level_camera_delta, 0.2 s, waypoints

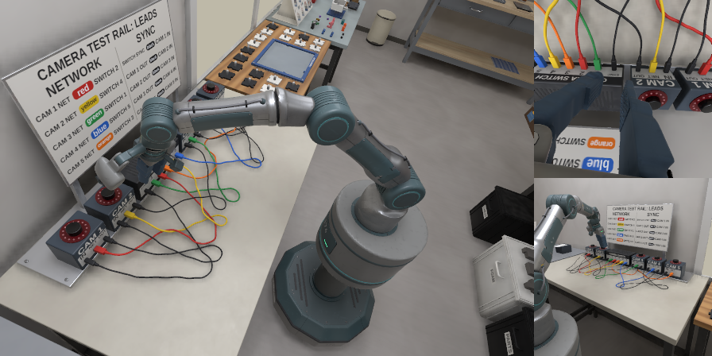R -225 688 559, -27 95 13, -56 -5 -83, 30. Base. Camera 842, 13 74 66, 99 -17 0

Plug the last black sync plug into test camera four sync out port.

R498500496500500500500 B529526500
